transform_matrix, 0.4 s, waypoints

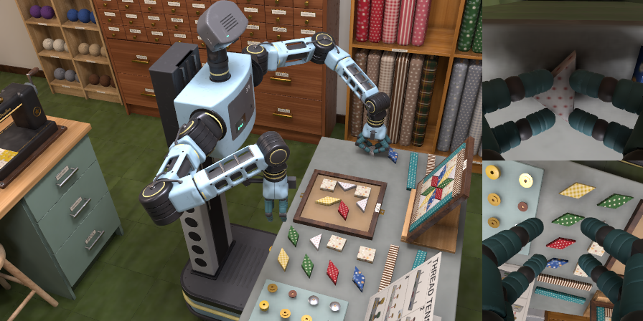R 351 -336 262, 0 0 -100, -27 96 0, 30, tips 19 -23 131, 19 23 131, -19 23 131, -19 -23 131. L 504 293 7, 0 0 -100, 100 0 0, 10, tips 19 12 108, 19 -14 109, -19 -13 109, -19 13 108. Base. Camera 704 -1212 1250, -35 68 -64, 92 38 -10
right matrix: -0.964 -0.266 0.000 0.351 -0.266 0.964 0.003 -0.336 -0.001 0.003 -1.000 0.262; gripper: 0.030; thumb: 0.019 -0.023 0.131; index: 0.019 0.023 0.131; middle: -0.019 0.023 0.131; ring: -0.019 -0.023 0.131
left matrix: 0.001 1.000 -0.004 0.504 1.000 -0.001 -0.001 0.293 -0.001 -0.004 -1.000 0.007; gripper: 0.010; thumb: 0.019 0.012 0.108; index: 0.019 -0.014 0.109; middle: -0.019 -0.013 0.109; ring: -0.019 0.013 0.108
base: 0.000 0.000 0.000

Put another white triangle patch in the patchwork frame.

right matrix: -0.967 -0.255 -0.003 0.350 -0.255 0.967 0.004 -0.337 0.002 0.005 -1.000 0.262; thumb: 0.019 -0.024 0.132
left matrix: 0.188 0.982 0.003 0.497 0.982 -0.188 -0.002 0.250 -0.002 0.003 -1.000 0.048; gripper: 0.000; thumb: 0.019 0.010 0.107; index: 0.019 -0.009 0.105; middle: -0.019 -0.009 0.105; ring: -0.019 0.009 0.106
